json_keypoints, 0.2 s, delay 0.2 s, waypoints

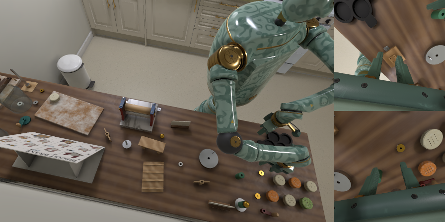R 463 -149 133, -3 -1 -100, 87 48 -3, 46. L 320 -90 208, -1 0 -100, -1 -100 0, 28. Base. Camera 358 -734 1014, -39 30 -87, 50 87 8
{"right": {"points": [467.1, -148.2, 253.1, 434.4, -165.5, 134.2, 492.3, -133.5, 132.0]}, "left": {"points": [320.8, -89.6, 328.5, 319.5, -113.6, 208.5, 319.8, -65.7, 208.5]}, "base": [0.0, 0.0, 0.000]}

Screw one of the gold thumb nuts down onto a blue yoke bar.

{"right": {"points": [488.3, -125.9, 224.6, 464.6, -151.5, 105.1, 509.8, -103.2, 104.1]}, "left": {"points": [320.4, -89.4, 328.0, 319.7, -113.5, 208.0, 319.6, -65.6, 207.9]}, "base": [0.0, 0.5, 0.001]}
